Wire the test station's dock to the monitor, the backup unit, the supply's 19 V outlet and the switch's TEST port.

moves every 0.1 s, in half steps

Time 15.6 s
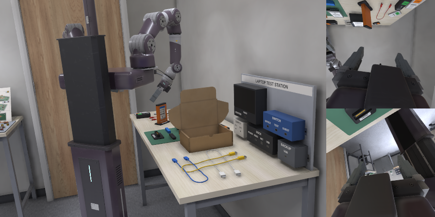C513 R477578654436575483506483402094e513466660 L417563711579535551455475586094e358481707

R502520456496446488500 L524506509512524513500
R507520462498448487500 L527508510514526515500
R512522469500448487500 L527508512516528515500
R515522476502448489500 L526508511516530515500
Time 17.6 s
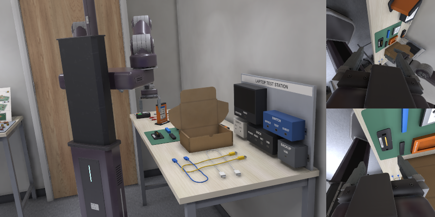C513 R473596660502596473598503520094e473472674 L421579701568569476571430501094e380470712

R477506520513454510500 L516504475520546497500
R476506521513452510500 L516504475519546496500
R474504519514452509500 L515506476520548493500
R473504518514452509500 L512506476520546493500
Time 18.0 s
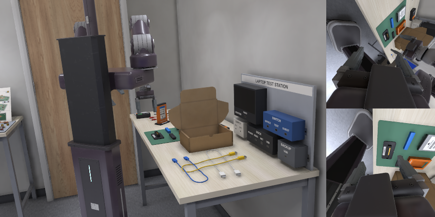C513 R468598664504599483584506554094e467472673 L424581697561571464563430467094e388471713

R473502518514452509500 L510504477520546493500
R476502515513456508500 L509504478518542494500
R486500505508472504500 L506502485512528496500
hold
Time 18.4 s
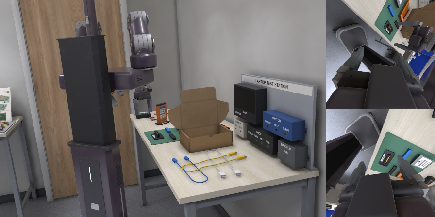C513 R463598667503600491567505574094e463472668 L425582693553573457549432445094e394471713

hold
R502500499
hold
hold
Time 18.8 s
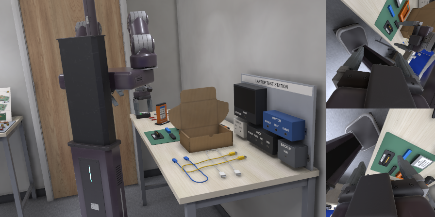C513 R463598667503600491567505574094e463472668 L425582693553573457549432445094e394470713

R501498494
L501496494
R502498496
L502498496
hold
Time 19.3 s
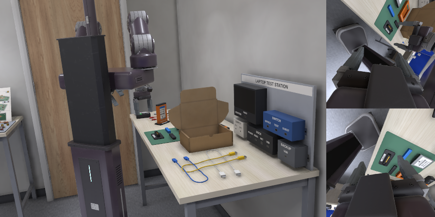C513 R464598667503600491567505574094e463472668 L426582693553573458549432445094e394470713

hold
R492496499506480505500 L503502490506518495500
R483494498510458510500 L507504482514538492500
R482488493510450513500 L508504481517546490500
